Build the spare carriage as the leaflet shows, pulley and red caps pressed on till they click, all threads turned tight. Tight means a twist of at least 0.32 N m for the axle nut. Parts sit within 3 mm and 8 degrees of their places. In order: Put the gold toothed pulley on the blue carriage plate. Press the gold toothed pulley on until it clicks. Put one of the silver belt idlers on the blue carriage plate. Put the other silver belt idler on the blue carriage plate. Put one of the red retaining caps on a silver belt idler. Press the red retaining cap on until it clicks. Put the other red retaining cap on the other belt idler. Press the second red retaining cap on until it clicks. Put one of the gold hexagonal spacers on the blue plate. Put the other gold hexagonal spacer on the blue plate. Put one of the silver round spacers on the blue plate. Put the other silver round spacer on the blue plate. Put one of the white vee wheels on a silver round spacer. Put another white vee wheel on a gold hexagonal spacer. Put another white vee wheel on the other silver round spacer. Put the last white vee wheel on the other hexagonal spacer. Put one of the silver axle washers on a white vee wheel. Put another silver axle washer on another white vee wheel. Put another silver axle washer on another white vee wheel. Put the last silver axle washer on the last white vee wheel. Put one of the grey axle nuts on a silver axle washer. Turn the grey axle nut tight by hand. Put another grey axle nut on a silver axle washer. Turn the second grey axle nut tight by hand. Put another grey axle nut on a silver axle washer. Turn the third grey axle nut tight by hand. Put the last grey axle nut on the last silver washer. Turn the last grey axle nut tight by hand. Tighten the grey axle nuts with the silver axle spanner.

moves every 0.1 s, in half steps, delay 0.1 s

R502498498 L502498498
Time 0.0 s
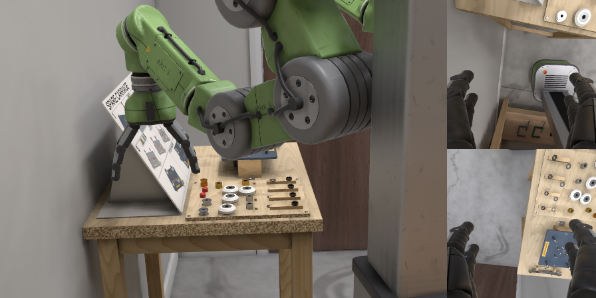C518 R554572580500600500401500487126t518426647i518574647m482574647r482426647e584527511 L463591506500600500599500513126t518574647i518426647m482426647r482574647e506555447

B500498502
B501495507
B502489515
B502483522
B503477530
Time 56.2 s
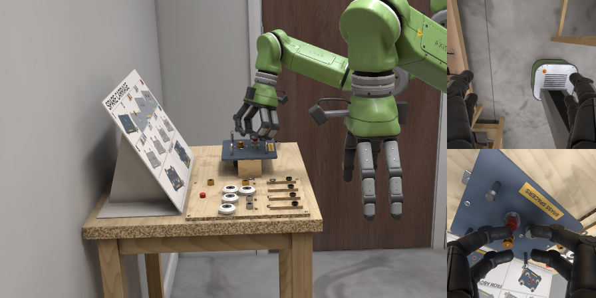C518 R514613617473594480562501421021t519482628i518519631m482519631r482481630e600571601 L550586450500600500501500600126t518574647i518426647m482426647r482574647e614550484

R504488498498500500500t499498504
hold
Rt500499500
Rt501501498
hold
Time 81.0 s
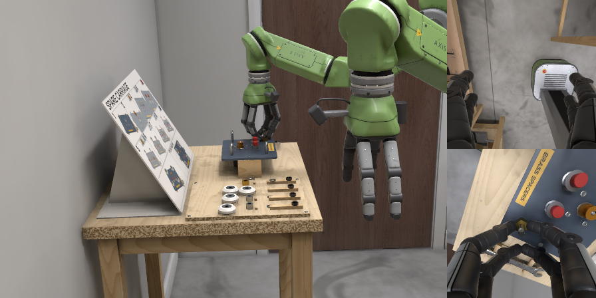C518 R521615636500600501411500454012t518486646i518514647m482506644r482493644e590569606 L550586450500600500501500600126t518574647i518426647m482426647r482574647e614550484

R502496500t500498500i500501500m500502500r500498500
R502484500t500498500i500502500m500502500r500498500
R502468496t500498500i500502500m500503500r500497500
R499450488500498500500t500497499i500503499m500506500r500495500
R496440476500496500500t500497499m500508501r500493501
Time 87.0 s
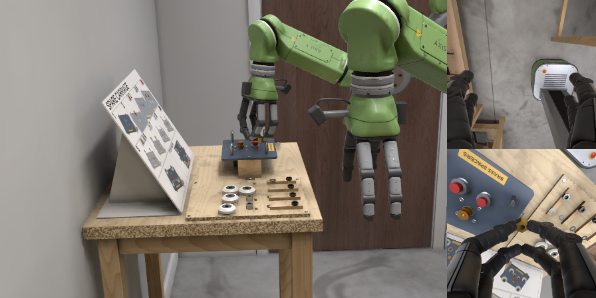C518 R516604596486598489561500421012t518487647i518514647m482506644r482494644e597568594 L550586450500600500501500600126t518574647i518426647m482426647r482574647e614550484

R520504516500456500500
R509504509500478500500
hold
hold
R502498500
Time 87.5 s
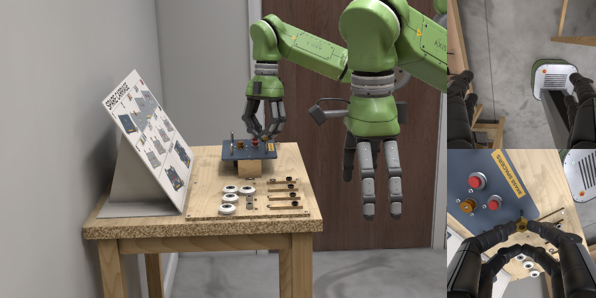C518 R520604600491598485585500448012t518487647i518514647m482506644r482494644e598566595 L550586450500600500501500600126t518574647i518426647m482426647r482574647e614550484

hold
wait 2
R502500500
R502502500500500498500
R502504502
R502508502
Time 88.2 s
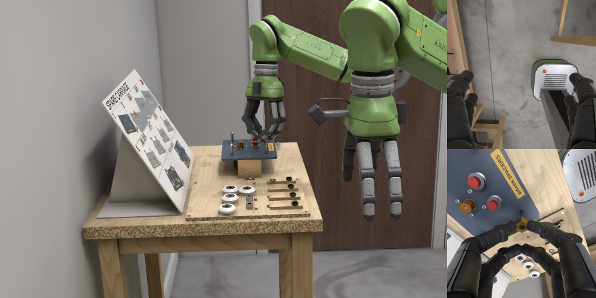C518 R520605600491599486585500447012t518487647i518514647m482506644r482494644e598566595 L550586450500600500501500600126t518574647i518426647m482426647r482574647e614550484

R502510500
R502510500
R502510500
R502510500
R502510500
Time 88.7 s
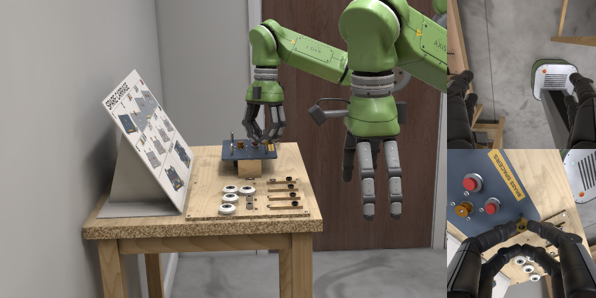C518 R520608600492599486585500447012t518487647i518514647m482506644r482494644e598567595 L550586450500600500501500600126t518574647i518426647m482426647r482574647e614550484

R502512500
R502512502
R502510502
R502510500
R502510500
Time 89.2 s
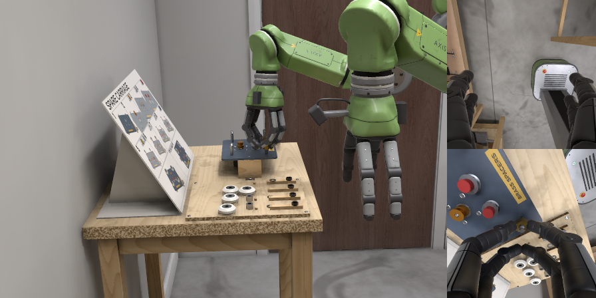C518 R520611600492599486585500447012t518487647i518514647m482506644r482494644e599568595 L550586450500600500501500600126t518574647i518426647m482426647r482574647e614550484

R502510500
R502510500
R502510500
R502508500
hold
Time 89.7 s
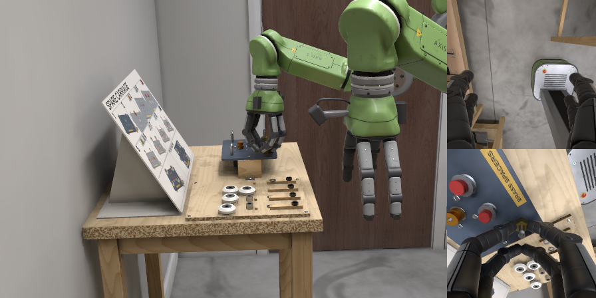C518 R520614600492599486585500447012t518487647i518514647m482506644r482494644e599569595 L550586450500600500501500600126t518574647i518426647m482426647r482574647e614550484

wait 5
Rt500507498i500490497m500496499r500503499
R502500500500502500500t500502499i500497499m500499499r500501499
Rt500499500i500501500m500501500r500499500
Rt500499500i500501500m500501500r500499500
R501494492500496500500t500498500i500502500m500502500r500498500
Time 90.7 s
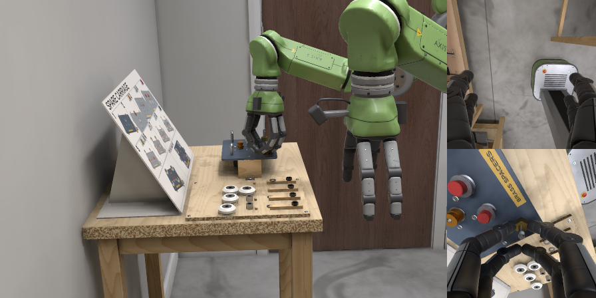C518 R520614599492599486585500447014t518486647i518515647m482507644r482492644e599570595 L550586450500600500501500600126t518574647i518426647m482426647r482574647e614550484

R498488478500490500500t500497500i500503500m500503500r500497500
R491482453502480500500t500495500i500505500m500507501r500493501
R487482429506468497500i500503500m500508502r500492502
R485490411506460497500t500498500i500501500m500508502r500493502
R484498403506458497500r500495502
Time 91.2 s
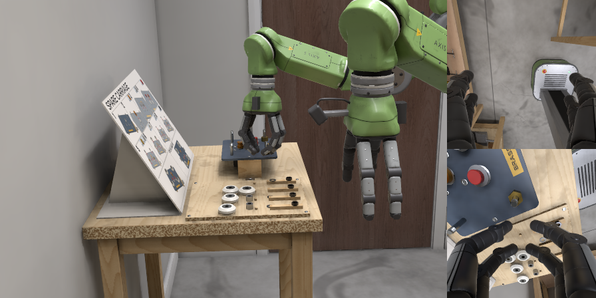C518 R519611590494599487591500459023t518481647i518520647m482513645r482487645e597568592 L550586450500600500501500600126t518574647i518426647m482426647r482574647e614550484

R484508401506456499500m500504501r500497501
R484514405508456499500
R484522405508456499500r500498500
R484526405506456501500
R484528405506456501500r500499500
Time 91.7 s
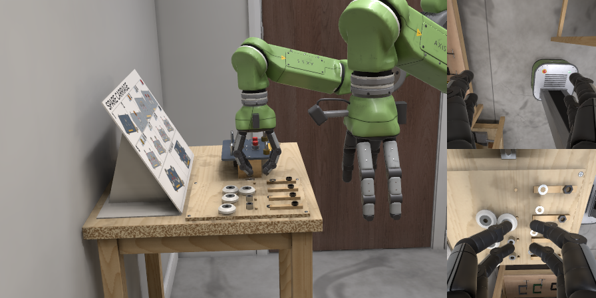C518 R514615562501600494600499502023t518480647i518519647m482519646r482481647e589564583 L550586450500600500501500600126t518574647i518426647m482426647r482574647e614550484

R487528409506458503500
R487526417504460504500
R489522429502466504500
R491516453502478504500
R498510478500488502500
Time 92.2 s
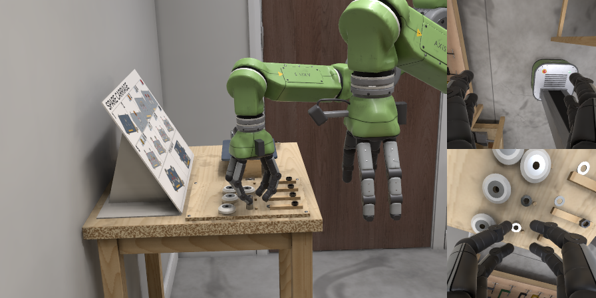C518 R511622540501600500593499537023t518480647i518519647m482519646r482481647e582561571 L550586450500600500501500600126t518574647i518426647m482426647r482574647e614550484

R499504494
hold
hold
R502498502
hold
